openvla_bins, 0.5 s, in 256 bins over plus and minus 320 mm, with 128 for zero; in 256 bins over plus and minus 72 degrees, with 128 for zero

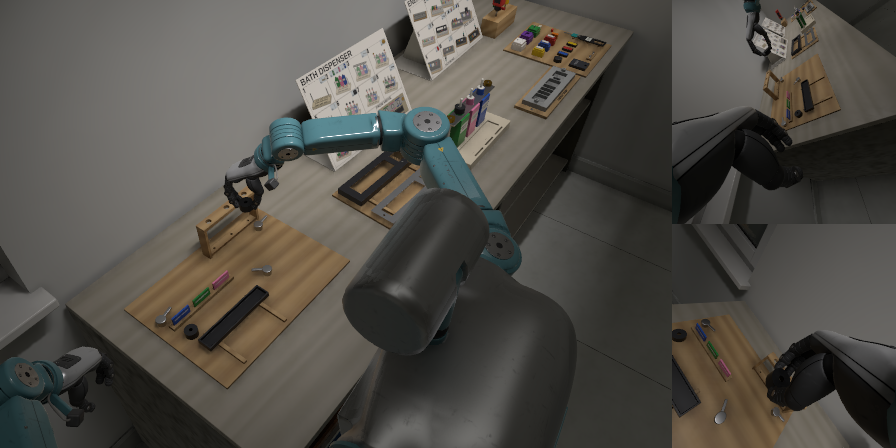R -205 -49 1291, -1 70 71, -94 -24 23, 25, tips 15 28 124, 24 67 125, 6 68 125. L -419 294 987, 0 70 71, -19 70 -69, 35, tips 15 -22 124, 24 -72 126, 6 -72 125. Base. Camera 1139, 1 -70 -72

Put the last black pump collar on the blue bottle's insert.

128 128 128 128 128 128 25 128 128 128 128 128 128 128 128 128 128 128 128 128 128 128 93 128 128 128 128 128 128 128 128 128 128 113 111
